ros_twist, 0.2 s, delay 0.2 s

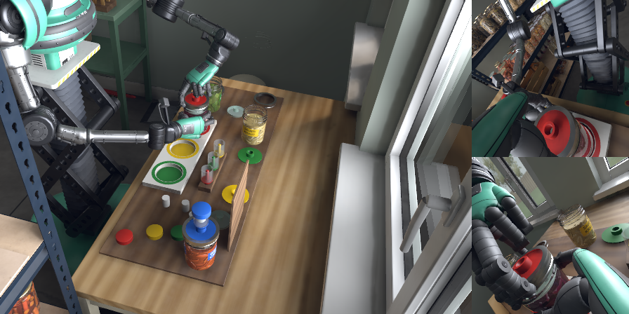R 422 88 84, -24 92 -31, 97 26 0, 74, tips 15 4 125, 24 93 126, 6 93 125, -10 43 56, -22 42 51. L 422 98 146, 0 0 -100, 64 77 0, 92, tips 16 6 125, 24 -101 125, 6 -101 125, -10 -42 56, -22 -42 51. Base. Camera 806 -1078 963, -14 74 -65, 97 25 7

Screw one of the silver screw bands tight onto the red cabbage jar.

right_twist: {linear: {x: 0.000, y: 0.000, z: 0.000}, angular: {x: 0.00, y: 0.00, z: 0.00}}
right_gripper: {position: 0.059}
right_thumb: {thumb_x: 0.000, thumb_y: 0.000, thumb_z: 0.000}
right_index: {index_x: 0.000, index_y: 0.000, index_z: 0.000}
right_middle: {middle_x: 0.000, middle_y: 0.000, middle_z: 0.000}
right_ring: {ring_x: 0.000, ring_y: 0.000, ring_z: 0.000}
right_little: {little_x: 0.000, little_y: 0.000, little_z: 0.000}
left_twist: {linear: {x: -0.001, y: -0.002, z: 0.002}, angular: {x: 0.01, y: 0.00, z: 1.67}}
left_gripper: {position: 0.096}
left_thumb: {thumb_x: 0.000, thumb_y: 0.000, thumb_z: 0.000}
left_index: {index_x: 0.000, index_y: 0.000, index_z: 0.000}
left_middle: {middle_x: 0.005, middle_y: 0.003, middle_z: 0.000}
left_ring: {ring_x: 0.000, ring_y: 0.000, ring_z: 0.000}
left_little: {little_x: 0.002, little_y: 0.003, little_z: 0.009}
cmd_vel: {linear: {x: 0.000, y: 0.000}, angular: {z: 0.00}}
